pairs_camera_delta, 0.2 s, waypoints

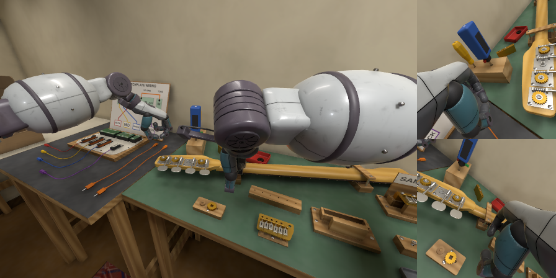R 68 115 452, 2 90 43, 31 -42 85, 18, tips 24 31 134, 26 85 136, 9 54 93. L -211 -2 699, 1 90 44, -82 25 -51, 0, tips 24 -47 133, 27 -69 136, 9 -55 84. Base. Head -1 26. Camera 400, 0 -90 -44

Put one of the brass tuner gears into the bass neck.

R: position x=-15 y=+26 z=-13 rotation rx=-0.3 ry=+3.3 rz=+2.4 thumb thumb_x=+0 thumb_y=+0 thumb_z=+0 index index_x=+0 index_y=+0 index_z=+0 middle middle_x=+0 middle_y=+0 middle_z=+0 | L: position x=+0 y=+0 z=+0 grip=+1 thumb thumb_x=+1 thumb_y=-4 thumb_z=-2 index index_x=+1 index_y=+2 index_z=-1 middle middle_x=+0 middle_y=+0 middle_z=+0 | base forward=+0 left=+0 turn_left=+0.0 | head pan=+0.1 tilt=+0.0
